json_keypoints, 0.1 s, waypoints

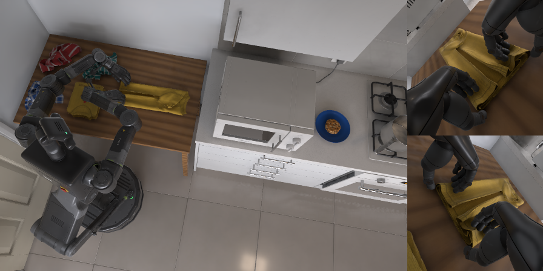R 511 90 801, 5 -4 -100, 80 -60 7, 39, tips 15 20 124, 21 74 125, 4 74 125, -12 74 122, -28 76 109. L 628 134 801, 0 -7 -100, -5 100 -7, 39, tips 15 -20 124, 21 -74 125, 4 -74 125, -12 -74 121, -27 -77 109. Base. Camera 31 -696 2441, 32 13 -94, 49 -87 5
{"right": {"points": [504.7, 94.7, 921.1, 487.6, 107.7, 799.4, 534.7, 72.2, 803.3], "thumb": [14.8, 19.8, 124.0], "index": [21.0, 73.9, 125.2], "middle": [4.0, 73.8, 125.0], "ring": [-12.4, 74.2, 121.9], "little": [-27.5, 76.2, 108.9]}, "left": {"points": [627.9, 142.7, 920.8, 627.0, 163.4, 798.9, 629.9, 104.6, 803.2], "thumb": [15.0, -19.8, 124.3], "index": [20.9, -73.8, 125.2], "middle": [3.7, -73.8, 125.3], "ring": [-12.1, -74.3, 121.2], "little": [-27.3, -76.6, 109.4]}, "base": [0.0, 0.0, 0.000]}

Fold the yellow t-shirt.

{"right": {"points": [506.6, 93.9, 914.3, 488.0, 108.2, 792.9, 535.1, 72.7, 795.9], "thumb": [14.9, 19.6, 124.0], "index": [21.0, 74.0, 125.1], "ring": [-12.4, 74.3, 121.8], "little": [-27.5, 76.1, 108.8]}, "left": {"points": [628.1, 140.5, 914.3, 627.2, 162.4, 792.8, 630.1, 104.4, 796.2], "thumb": [15.2, -19.8, 124.3], "index": [20.8, -73.9, 125.1], "middle": [3.8, -73.7, 125.3], "ring": [-12.1, -74.3, 121.1], "little": [-27.0, -75.9, 109.4]}, "base": [0.1, 0.0, 0.000]}
